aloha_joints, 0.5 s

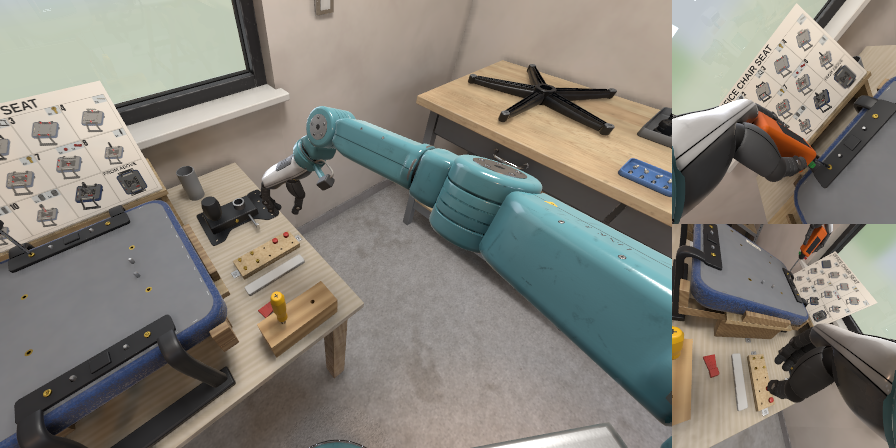R joints 77 -1 -74 37 94 -58 -47, 588 34 286, 0 0 -100, 27 96 0, 26, tips 15 26 124, 24 67 126, 6 67 125. L joints 89 62 -87 52 79 -50 14, 586 596 375, 1 4 -100, -94 -34 -3, 35, tips 22 -20 124, 23 -71 125, 7 -69 125. Torso joints 392. Base. Camera 118 -13 746, 66 -9 -75, -14 -99 0
[1.557, 1.079, -1.525, 0.912, 1.371, -0.877, 0.241, 0.36, 0.022, -0.020, 0.124, 0.023, -0.071, 0.125, 0.007, -0.069, 0.125, 1.346, -0.011, -1.298, 0.640, 1.635, -1.013, -0.817, 0.27, 0.015, 0.026, 0.124, 0.024, 0.067, 0.126, 0.006, 0.067, 0.125, 0.392, 0.000, 0.000, 0.000]

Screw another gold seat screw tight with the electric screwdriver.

[1.540, 1.072, -1.529, 0.898, 1.372, -0.860, 0.235, 0.20, 0.021, -0.062, 0.107, 0.021, -0.047, 0.118, 0.006, -0.050, 0.117, 1.349, -0.023, -1.296, 0.618, 1.638, -1.016, -0.828, 0.26, 0.015, 0.026, 0.124, 0.024, 0.067, 0.126, 0.006, 0.066, 0.125, 0.391, 0.000, 0.000, 0.000]
